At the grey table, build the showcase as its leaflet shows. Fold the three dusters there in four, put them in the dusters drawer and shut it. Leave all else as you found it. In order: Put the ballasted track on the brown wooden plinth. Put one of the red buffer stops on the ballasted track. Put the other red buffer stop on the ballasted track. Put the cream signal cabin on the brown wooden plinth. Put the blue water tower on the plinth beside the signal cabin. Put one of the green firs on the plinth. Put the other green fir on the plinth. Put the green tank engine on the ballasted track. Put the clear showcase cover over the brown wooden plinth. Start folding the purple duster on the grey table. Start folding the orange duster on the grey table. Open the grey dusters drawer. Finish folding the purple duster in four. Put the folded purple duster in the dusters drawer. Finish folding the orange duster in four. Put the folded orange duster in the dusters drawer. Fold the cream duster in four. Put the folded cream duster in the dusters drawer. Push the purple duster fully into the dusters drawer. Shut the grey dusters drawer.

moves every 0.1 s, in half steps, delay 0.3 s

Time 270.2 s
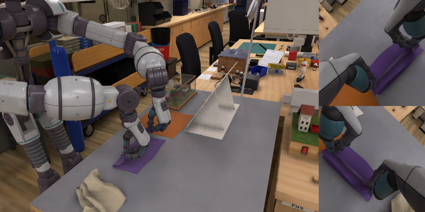C526 R467653451445582515579557479000t522555650i530567653m506568653e369567412 L489653494455582536436442551000t521452654i529435655m506440654e463575597

R513522494501500506500 L514522493504500505500
R507510497 L507512497
hold
hold
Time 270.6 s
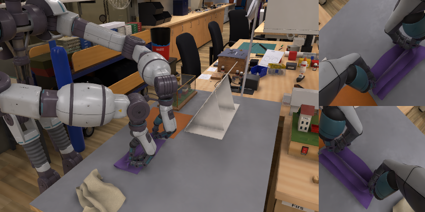C526 R471658449440579516576562480000t522555650i530567653m506568653e375570417 L493658491451578539439438549000t521452654i529435655m506440654e461577589

R498502501
hold
hold
hold
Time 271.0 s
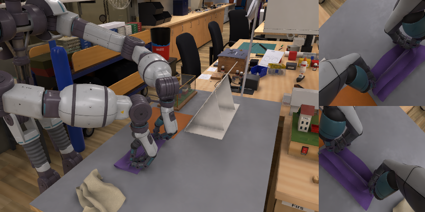C526 R471658449440579516576562480000t522555650i530567653m506568653e375570418 L493658491452579539439438549000t521452654i529435655m506440654e461577588

R501502497
hold
R500500500
hold
